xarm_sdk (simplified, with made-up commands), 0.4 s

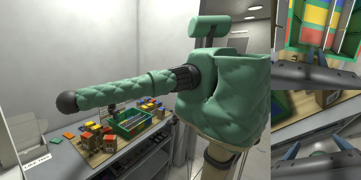R 382 -97 37, 57 0 -82, 0 -100 0, 110. L 623 351 149, 5 -22 -98, -98 -21 0, 13. Base. Camera -340 812 769, 78 -55 -31, -58 -81 -1
right.set_servo_cartesian([382.3, -97.3, 37.4, 179.9, -35.0, 0.0])
right.set_gripper_position(850)
left.set_servo_cartesian([622.6, 350.6, 149.5, 180.0, -12.8, -77.9])
left.set_gripper_position(102)
base.move(0.0, 0.0, 0.0)

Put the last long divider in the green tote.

left.set_servo_cartesian([671.5, 438.3, 147.5, 180.0, -20.5, -78.2])
